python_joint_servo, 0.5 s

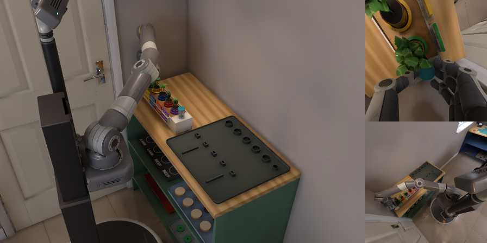R joints -40 72 67 43 -92 105 -116, 427 655 102, -4 4 -100, -95 32 5, 38, tips 0 -30 176, 30 24 177, 0 31 179, -30 23 177. Torso joints 741. Base. Camera -47 -1231 1309, 27 73 -62, 94 -35 0
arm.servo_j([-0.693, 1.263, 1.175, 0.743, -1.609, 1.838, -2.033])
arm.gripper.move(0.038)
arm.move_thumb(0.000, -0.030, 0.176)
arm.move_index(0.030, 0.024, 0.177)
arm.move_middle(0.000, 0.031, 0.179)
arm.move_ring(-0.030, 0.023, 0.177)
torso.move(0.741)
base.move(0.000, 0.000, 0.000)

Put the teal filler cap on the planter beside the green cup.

arm.gripper.move(0.050)
arm.move_thumb(0.000, -0.037, 0.176)
arm.move_index(0.030, 0.033, 0.178)
arm.move_middle(0.000, 0.036, 0.178)
arm.move_ring(-0.030, 0.033, 0.178)
